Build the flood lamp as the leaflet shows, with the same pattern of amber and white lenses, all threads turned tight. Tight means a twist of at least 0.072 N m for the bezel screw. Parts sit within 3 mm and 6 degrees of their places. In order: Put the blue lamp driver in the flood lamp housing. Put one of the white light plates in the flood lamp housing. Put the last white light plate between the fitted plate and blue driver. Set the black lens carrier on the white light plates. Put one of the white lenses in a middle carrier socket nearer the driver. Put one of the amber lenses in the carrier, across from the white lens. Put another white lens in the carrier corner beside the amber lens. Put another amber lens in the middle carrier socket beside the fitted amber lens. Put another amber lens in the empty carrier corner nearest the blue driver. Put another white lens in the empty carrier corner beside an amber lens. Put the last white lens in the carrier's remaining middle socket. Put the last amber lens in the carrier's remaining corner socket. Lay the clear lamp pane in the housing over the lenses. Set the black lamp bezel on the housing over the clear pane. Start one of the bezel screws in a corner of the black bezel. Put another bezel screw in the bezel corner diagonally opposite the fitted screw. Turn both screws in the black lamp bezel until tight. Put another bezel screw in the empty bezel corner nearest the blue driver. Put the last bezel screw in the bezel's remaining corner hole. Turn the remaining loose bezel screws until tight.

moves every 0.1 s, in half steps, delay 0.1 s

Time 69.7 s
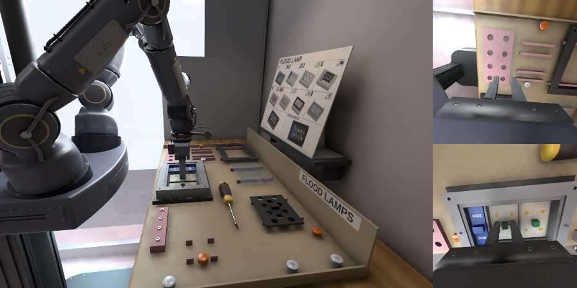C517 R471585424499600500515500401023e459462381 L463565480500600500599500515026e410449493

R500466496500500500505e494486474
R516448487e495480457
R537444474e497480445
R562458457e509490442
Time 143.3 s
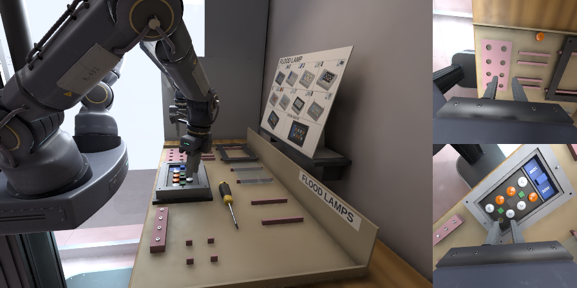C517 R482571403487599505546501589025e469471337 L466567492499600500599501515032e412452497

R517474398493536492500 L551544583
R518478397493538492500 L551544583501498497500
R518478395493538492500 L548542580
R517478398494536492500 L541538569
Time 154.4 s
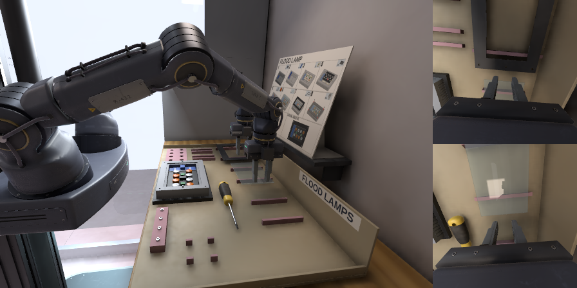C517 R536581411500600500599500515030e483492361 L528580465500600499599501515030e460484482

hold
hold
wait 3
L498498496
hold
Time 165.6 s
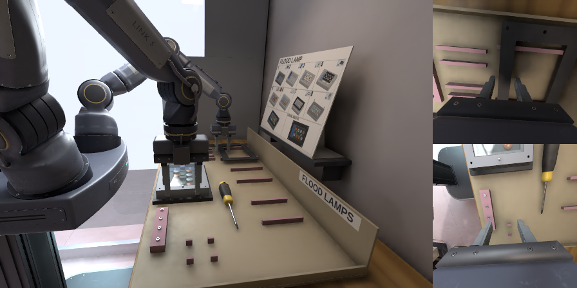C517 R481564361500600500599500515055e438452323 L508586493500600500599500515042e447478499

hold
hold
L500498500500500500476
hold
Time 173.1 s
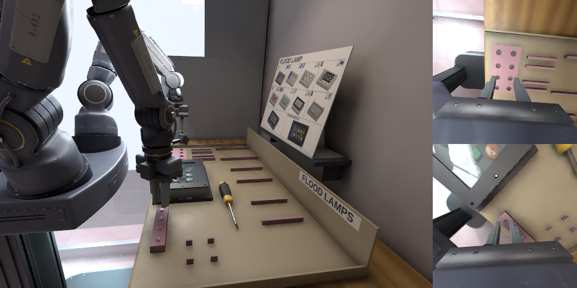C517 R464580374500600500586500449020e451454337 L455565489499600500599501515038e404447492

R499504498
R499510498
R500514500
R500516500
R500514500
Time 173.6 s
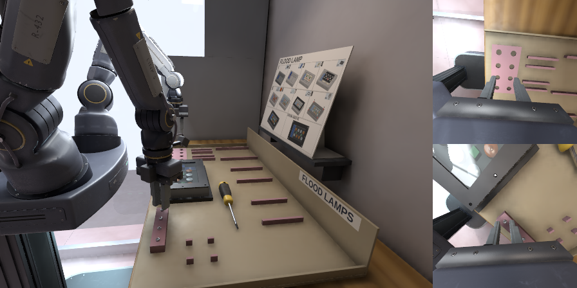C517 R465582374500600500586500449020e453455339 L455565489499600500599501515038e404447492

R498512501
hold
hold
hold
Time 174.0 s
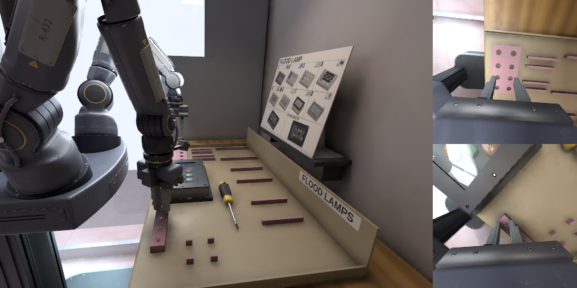C517 R465584374500600500586500449020e455456340 L455565489499600500599501515038e404447492

R499500498500500500480
hold
hold
hold
hold
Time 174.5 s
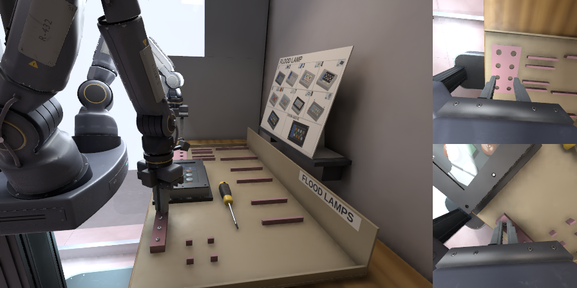C517 R465585374500600500586500449007e455456340 L455565489499600500599501515038e404447492

hold
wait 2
R497484499
R496466502
R495448513500504500500
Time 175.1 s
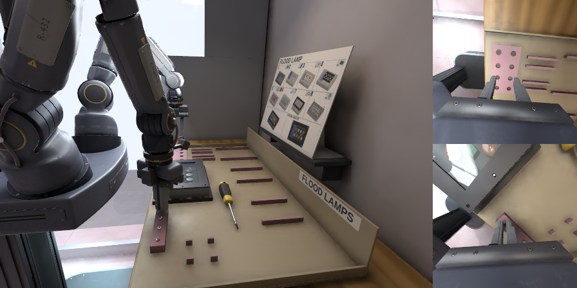C517 R465580374500600500586500449007e452454338 L455565489499600500599501515038e404447492

R491442532500510500500
R486452562500518500500
R480470588500526500500
R476486605500530500500
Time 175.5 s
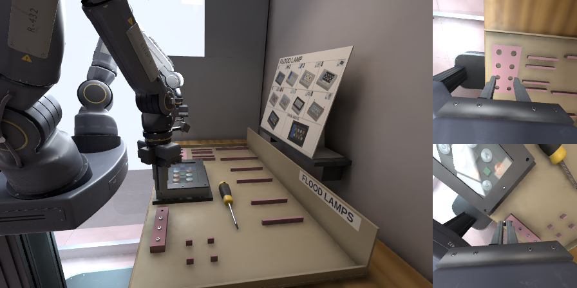C517 R462572386500600500579500439007e447450342 L455564489499600500599501515038e404447492

R476492609502530499500
R474496610502530499500e525510583
R475496608500532500500
R475498608500532500500
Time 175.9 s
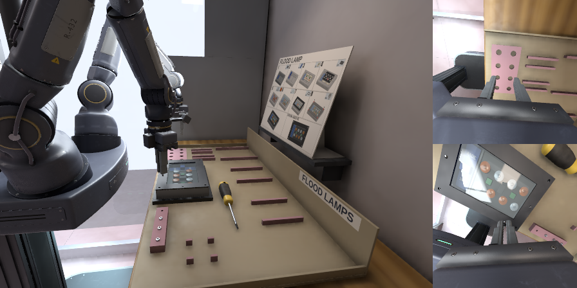C517 R458571408500600499564500423007e452452359 L455565489499600500599501515038e404446492

R476498609502532499500
R475496608502530499500
R475496603502530499500
R478500593502528499500
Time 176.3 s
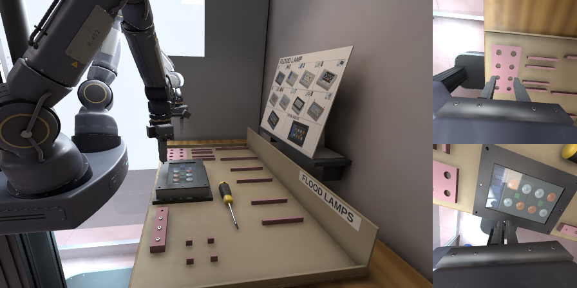C517 R453570431500600499546499411007e451455378 L455565489499600500599501515038e404446492

R484504576502522499500
R489512552501516502500
R494516526501508502500
R497512508
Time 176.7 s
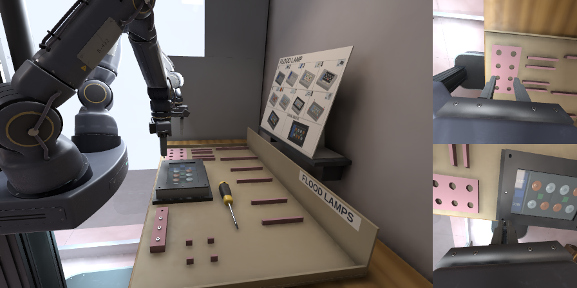C517 R451573443500600499534500406007e450458388 L455565489499600500599501515038e404446492

R498504501
hold
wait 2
R497500499
R497504499
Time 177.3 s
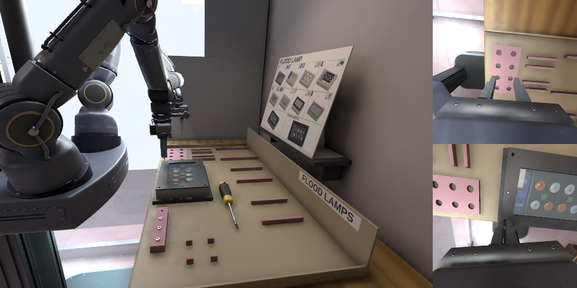C517 R451574443500600500534500406007e451459389 L455565489499600500599501515038e404446492

R497506499
R497506499
R497506499
R499508498
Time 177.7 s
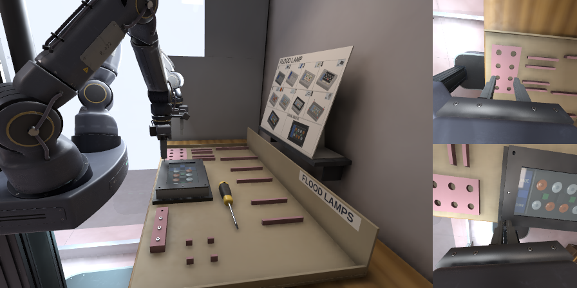C517 R451575444500600500534500406007e451459390 L455565489499600500599501515038e404446492

R498508496
R498506496
R499504498
R499504498500500500510
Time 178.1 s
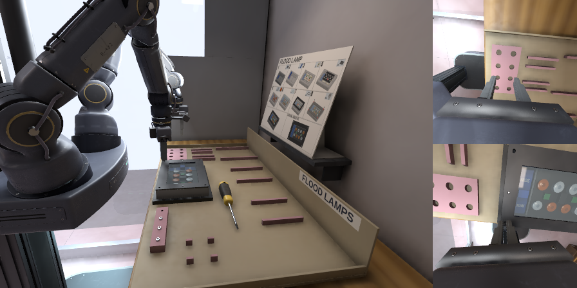C517 R451577444500600500534500406007e451460391 L455565489499600500599501515038e404446492

hold
hold
hold
hold
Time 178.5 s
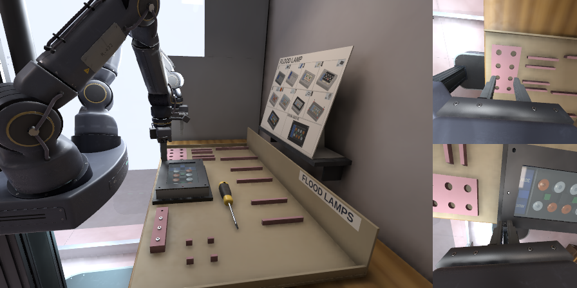C517 R451577443500600500534500406017e451460391 L455565489499600500599501515038e404446492

hold
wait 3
R498482496 L499490492500486500500
R500466489500496500503 L498482486500466500482
R505462464500482500500 L496484476502436499500
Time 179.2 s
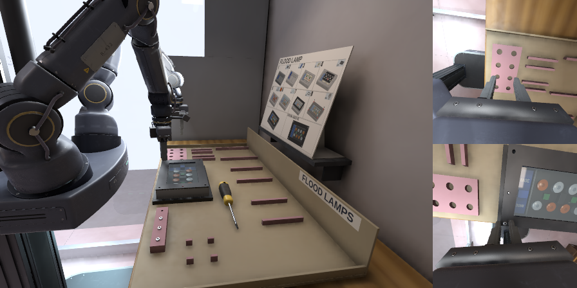C517 R451573442500600500537500407017e451459389 L455563488499600500595501531038e403446491

R511470433500468500500 L496494465502410499500
R517486409500458500500 L498502458500394500500
R519498399500452500500 L495506457500388500500
R520506395500448500500 L495508457500384500500
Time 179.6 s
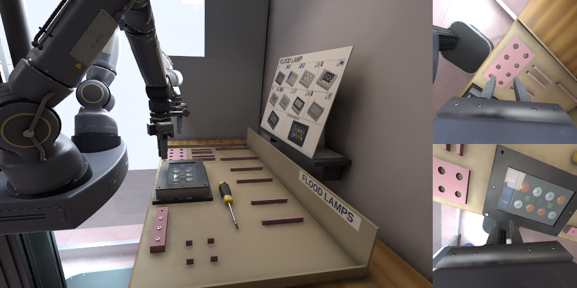C517 R455571424500600500563500423020e452454373 L454563480500600500549500587030e404445488

R519508393500448500500 L495506457500382500500
R519508393500448500500 L494508455500380500500
R520508395500448500500 L494508455500380500500
R520508397499448498500 L495508457500384500500
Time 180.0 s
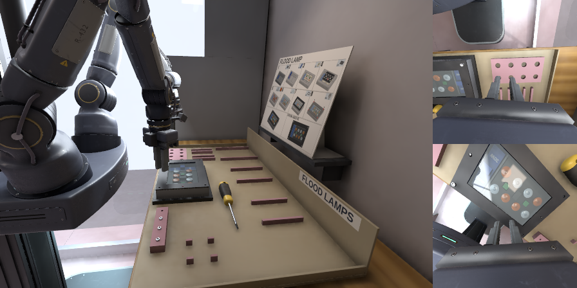C517 R458572405499600500585501447020e453453356 L453565472500600500477500597020e408444484

R520510395499448498500e492502412 L495508457500382500500
R519510393500448500500 L497508456502382499500
R520508395498448501500 L495510457500382500500
R520508397497450499500 L496510458500382500500
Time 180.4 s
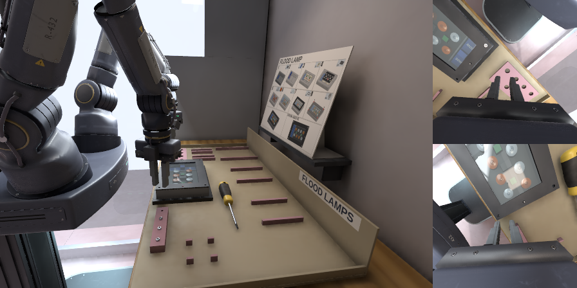C517 R462574383500600500598501481020e450453338 L453567463500600500413500549020e412443477

R520508395499448498500 L496510458500380500500
R520508397500448500500 L495508457502384499500
R520508395500448500500 L495508457502380499500
R518510402500450500500 L495510457500380500500
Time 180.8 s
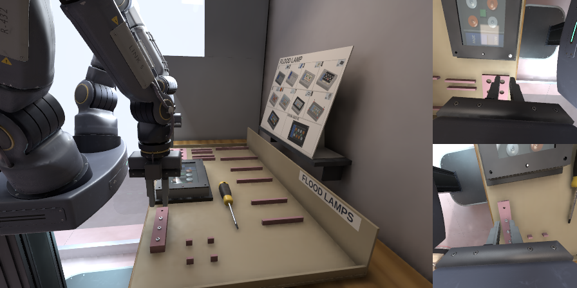C517 R467577359500600501598500522020e442453324 L452569453499600501410500457020e416442466

R514510414499456498500 L496510458499382498500
R512514439497468499500 L495512461500390500500e509500412
R506516463497480499500 L494512464500400500500e504504394
R502512484 L498514473500422500500e504510405
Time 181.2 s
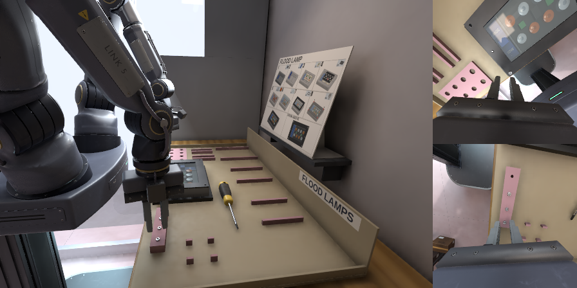C517 R469579348500600500592500540020e439455318 L451572446499600500456500410020e418442448

L497514482499446498500e506512435
L499508492499472498500e507508469
R498498501500500500500 L497502499
L498500501500500500500
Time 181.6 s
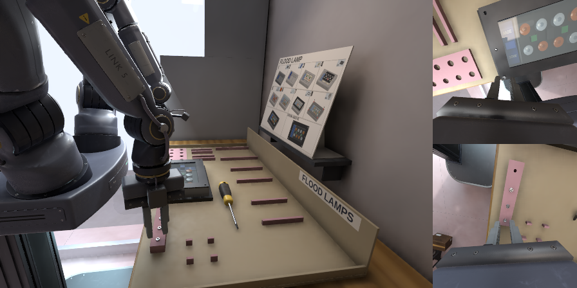C517 R469580347500600500591500541020e440455318 L451573443500600500480500402020e419444440

hold
hold
hold
R497498503
hold
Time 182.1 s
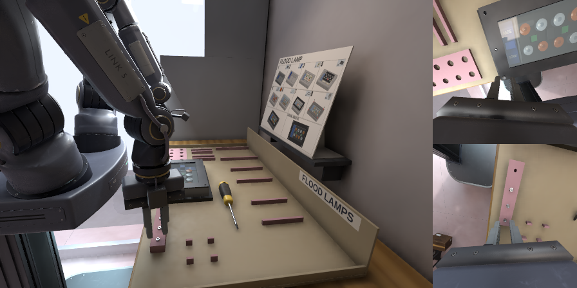C517 R469580347500600500591500541020e440455318 L451574443500600500480500402020e419444440

hold
hold
R499504503 L498504501
R499508503 L498508501
R499514503 L499514503e515510489
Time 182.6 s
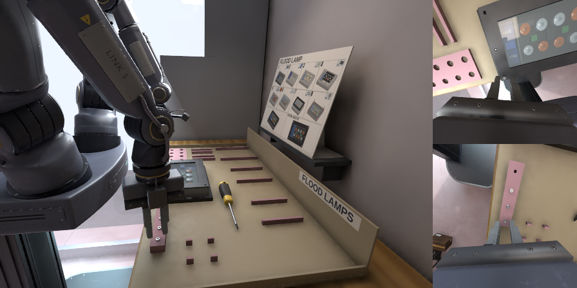C517 R469581347500600500591500541020e441456318 L451575443500600500480500402020e420444439

R498516501 L499516503e516512487
R498516501 L496516502e516510487
R498510501 L496510502e514508492
R500504500 L498506501
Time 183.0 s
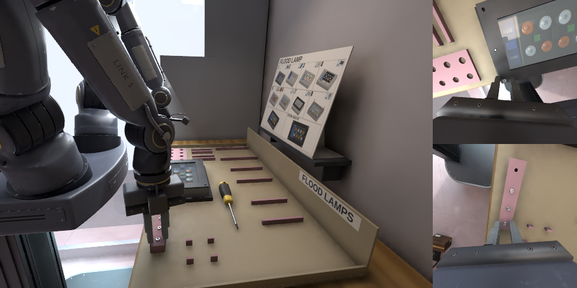C517 R469584347500600500591500541020e444457318 L451578443500600500480500402020e423446437

hold
hold
R498500501500500500480 L498498501500500500480
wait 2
Le500502494
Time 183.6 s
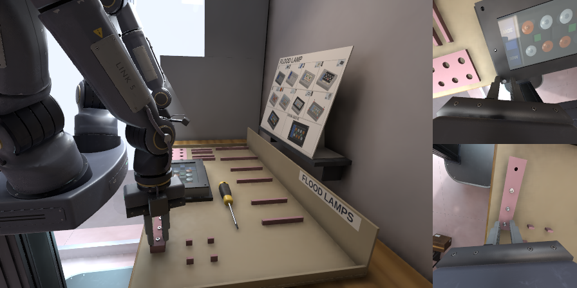C517 R469585347500600500591500541020e444458318 L451578443499600500480500402020e423446437

hold
L498500501
hold
hold
R499484503
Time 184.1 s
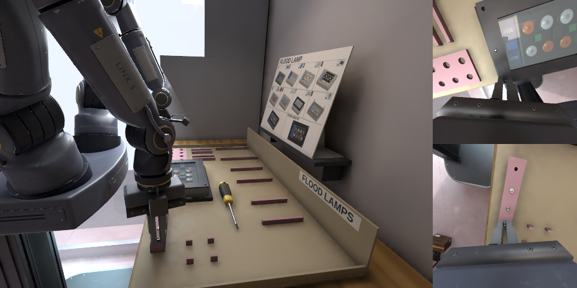C517 R469585347500600500591500541007e444458318 L451578444500600500480500402008e423447436

R499468503500498500500
R503450512500490500500
R509442527500476500500
R523448556500452500500
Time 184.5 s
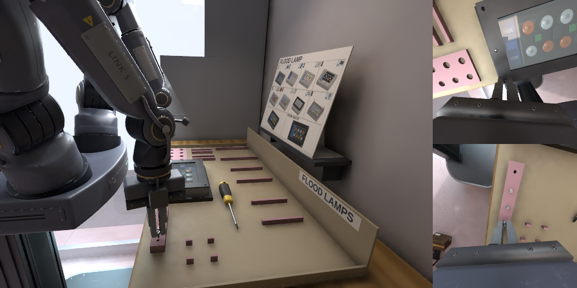C517 R470576350500600500588500548007e437453319 L451578444500600500480500402008e423447436

R533466580500428500500
R539484594500414500500
R540492598502410499500
R541494600502408499500
